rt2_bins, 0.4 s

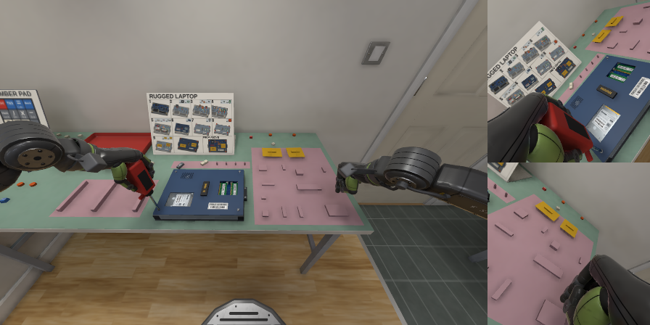R 429 -303 909, -1 0 -100, 100 -1 -1, 0, tips 21 44 80, 17 46 124, 6 43 75, -10 41 66, -23 39 59. L 414 292 969, 1 -4 -100, -94 35 -2, 36, tips 13 -21 124, 22 -72 125, 4 -71 126, -12 -65 121, -28 -68 109. Base. Head 0 42. Camera 103 0 1320, 74 0 -67, 0 -100 0

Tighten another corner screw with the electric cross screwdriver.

0 128 128 128 128 128 128 255 128 128 128 128 128 128 128 128 128 128 128 128 128 128 128 128 128 128 128 128 128 201 129 128 127 128 128 128 128 128 128 128 128 128 128 128 128 128 128 128 128 128
